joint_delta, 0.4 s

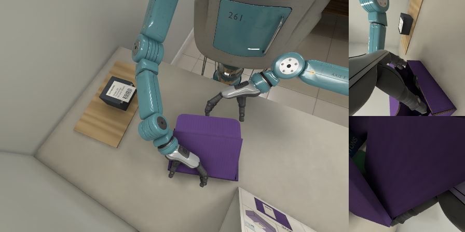R joints 56 15 -47 64 74 -46 -95, 647 -42 77, 65 14 -75, -17 98 4, 94, tips 15 -7 124, 21 102 125, 4 101 125. L joints 73 38 -97 134 13 -58 20, 405 20 131, 60 0 -80, -13 99 -9, 96, tips 15 12 123, 21 -106 124, 4 -107 125. Torso joints 301. Base. Camera 641 -24 657, -31 -22 -93, -35 93 -10

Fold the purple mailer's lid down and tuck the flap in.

R498501501501501502497501t501499499i500500500m500500500 L586493519442794558463500t500500500i500500500m499500500 B500500500
